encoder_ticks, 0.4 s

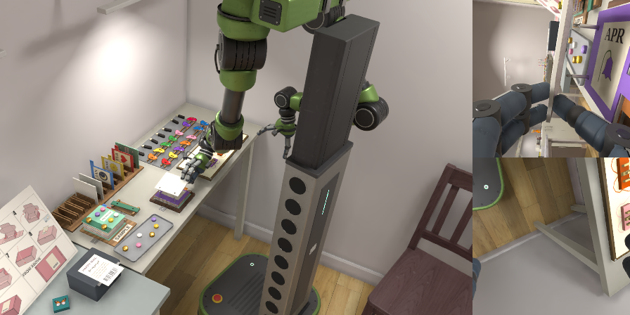R joints 0 -48 132 0 -100 0, 190 -222 129, 41 0 -91, 91 0 41, 126, tips 0 -75 146, 12 74 147, -12 74 147. L joints -42 11 51 -25 -103 149, 327 167 84, -23 97 -5, 1 -5 -100, 0, tips 0 9 145, 12 -7 147, -12 -8 147. Torso joints 773. Base. Camera -586 1140 1179, 47 -66 -59, -78 -62 8
2047,1502,3548,2047,912,2050,126,0,-75,146,12,74,147,-12,74,147,1570,2179,2632,1759,876,3739,0,0,9,145,12,-7,147,-12,-8,147,773,0,0,2048

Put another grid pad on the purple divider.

2047,1502,3548,2047,912,2049,126,0,-75,146,12,74,147,-12,74,147,1572,2180,2629,1761,880,3740,0,0,1,141,12,0,143,-12,-1,143,773,0,0,2048
